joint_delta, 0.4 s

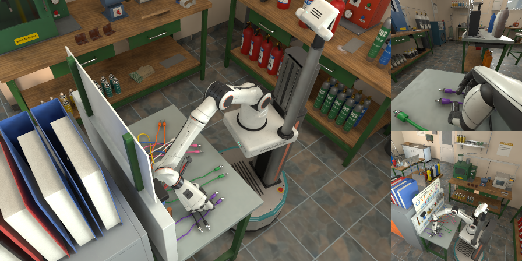R joints -20 49 83 16 93 -117, 470 319 25, -55 -8 -83, -15 99 0, 10, tips 24 44 154, 25 89 156, 9 62 105, -14 57 94, -30 55 85. Torso joints 540. Base. Camera 831 953 1409, -26 -58 -77, -92 39 1

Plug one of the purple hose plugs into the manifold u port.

R496505524507479482490t501510497i501490496m499500498r500500497l501501499 B500500500
